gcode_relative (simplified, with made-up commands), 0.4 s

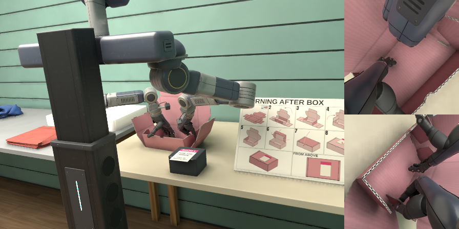R 518 -88 48, 43 -37 -82, 22 93 -30, 0, tips 18 37 125, 17 49 125, 7 45 63, -10 42 56, -22 42 51. L 459 65 34, -38 13 -92, -87 30 40, 96, tips 15 37 106, 21 -130 107, 5 -133 107, -12 -131 104, -31 -125 84. Base. Camera -767 -640 532, 86 44 -25, 43 -90 -8

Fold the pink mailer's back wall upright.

T1 G91 G1 X-0.8 Y0.1 Z-1.3 A0.0 B0.0 C0.0 S0.1
T2 G91 G1 X2.4 Y0.6 Z4.1 A-0.5 B-2.3 C1.6 S96.0
T2 M100 (middle) -0.6 3.2 0.7
